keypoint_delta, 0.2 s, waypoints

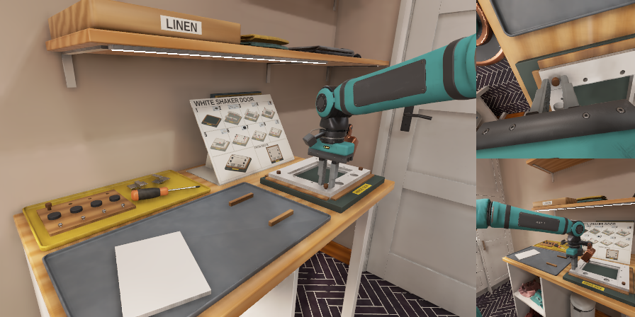R 256 293 723, 0 100 0, -70 0 72, 20. Base. Camera 352, 0 30 95, 100 -1 0

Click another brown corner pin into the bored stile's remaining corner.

R500487499 B500500500
